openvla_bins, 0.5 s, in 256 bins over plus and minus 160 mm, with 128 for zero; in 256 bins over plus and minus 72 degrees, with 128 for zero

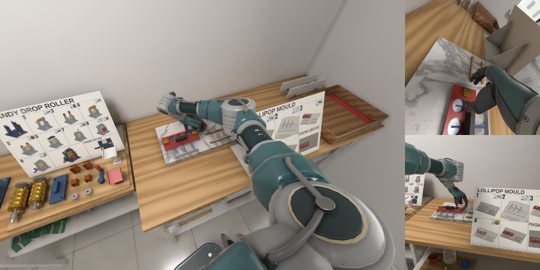R -41 -26 828, 1 62 78, 99 -11 7, 52, tips 15 14 125, 24 81 126, 7 81 126, -10 41 65, -21 39 59. Base. Head -34 51. Camera 699, 0 -63 -78

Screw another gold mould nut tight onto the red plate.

139 116 54 127 128 128 150 128 128 128 128 128 128 128 128 128 128 127 129 128 128 128 128 128 128 128 128
